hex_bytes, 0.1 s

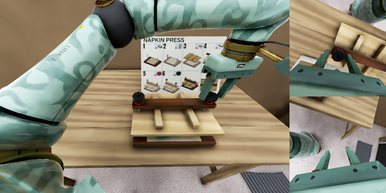R 393 207 -113, -2 91 42, 86 -20 47, 50. L 217 200 237, 0 100 0, -99 0 -14, 56. Base. Head 34 41. Camera 356, 0 66 75, 100 0 0

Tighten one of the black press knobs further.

8008008008008008008B48057FD8058008008007EB800800800800800
